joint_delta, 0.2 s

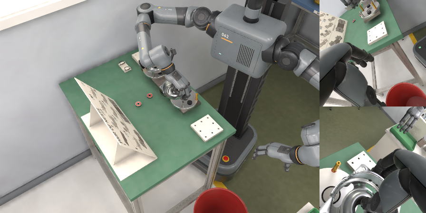R joints 45 80 -46 119 -65 61 131, 399 -110 148, -1 2 -100, 1 100 2, 33, tips 17 20 123, 26 70 125, 6 70 125, -14 42 57. L joints 7 78 6 106 118 -93 -67, 448 377 143, 0 0 -100, 0 100 0, 96, tips 17 13 122, 29 -106 123, 6 -107 125, -18 -107 121. Torso joints 639. Base. Camera 1101 384 1124, -46 -42 -78, -64 76 -3

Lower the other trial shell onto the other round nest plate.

R504496498496498503502485t503528492i499487496m500487496r500499501 L505498494495498499498500 B471501458
